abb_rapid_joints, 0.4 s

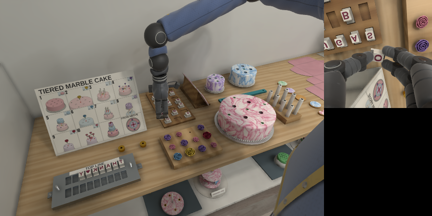R joints 88 51 -107 111 -73 -8 20, 671 -305 947, 0 0 -100, -63 77 0, 15, tips 0 -20 176, 15 17 177, -15 18 178. Torso joints 857. Camera 243 271 1563, 46 -62 -64, -82 -57 -3
MoveAbsJ [88.2,50.6,-107.5,111.1,-72.8,-7.9,20.0], vmax, fine, tool0;
g_MoveTo 15.5;
Set_thumb [0.0,-20.3,176.5];
Set_index [15.2,17.1,177.3];
Set_middle [-15.2,18.2,178.2];
Set_torso [856.5];

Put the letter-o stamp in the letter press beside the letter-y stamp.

MoveAbsJ [89.9,40.0,-109.5,108.0,-71.3,-5.8,-20.1], vmax, fine, tool0;
g_MoveTo 0.9;
Set_thumb [0.0,-14.5,174.6];
Set_index [15.2,14.0,176.1];
Set_middle [-15.2,12.7,176.3];
Set_torso [854.8];
